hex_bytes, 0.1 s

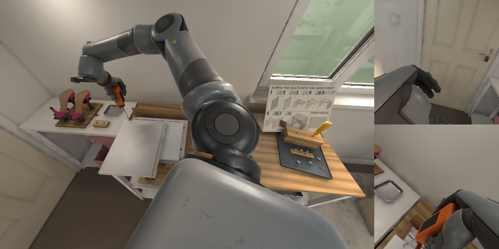R -370 433 569, 0 100 -1, -1 1 100, 36, tips 17 21 123, 26 73 125, 6 74 124, -14 66 121. L -498 349 -26, -26 71 65, 93 0 37, 49, tips 17 -14 124, 27 -80 125, 6 -80 125, -16 -81 121. Base. Head -64 49. Camera 1486, 0 76 65, 100 0 0

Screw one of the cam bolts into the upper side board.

8047FC80080A7F47FBC768008008008008008008008008008008008008008008008008008007D1800800800800800800800800800800800800800800800800800
